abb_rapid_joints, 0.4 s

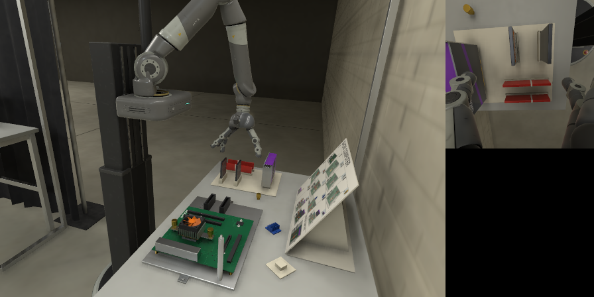R joints -27 37 10 130 -49 29 -107, 388 176 138, 3 -20 -98, -99 9 -5, 152, tips 0 -89 176, 30 124 158, 0 87 178, -30 125 157. Torso joints 956. Base. Camera 674 -950 566, -29 89 -34, 95 32 3
MoveAbsJ [-26.9,36.6,9.7,129.8,-48.9,28.7,-107.1], vmax, fine, tool0;
g_MoveTo 152.1;
Set_thumb [0.0,-88.9,176.1];
Set_index [30.3,123.6,158.1];
Set_middle [0.0,86.5,177.9];
Set_ring [-30.3,124.6,156.9];
Set_torso [956.2];
Set_base [0.0,0.0,0.0];

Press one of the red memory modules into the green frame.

MoveAbsJ [-34.8,47.6,10.8,119.1,-51.1,40.7,-110.2], vmax, fine, tool0;
g_MoveTo 152.3;
Set_thumb [0.0,-88.7,176.2];
Set_index [30.3,125.0,157.4];
Set_middle [0.0,85.9,177.7];
Set_ring [-30.3,124.1,157.4];
Set_base [-0.1,0.0,0.0];
